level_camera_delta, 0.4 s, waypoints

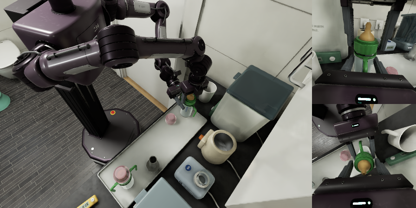R 180 634 465, 0 100 -1, 92 0 39, 66. L 180 687 466, 50 17 -85, -86 0 -51, 57. Base. Camera 775, 2 83 56, 100 -2 0

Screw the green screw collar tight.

R500500500500500500495 L500500500500500500493 B500500500
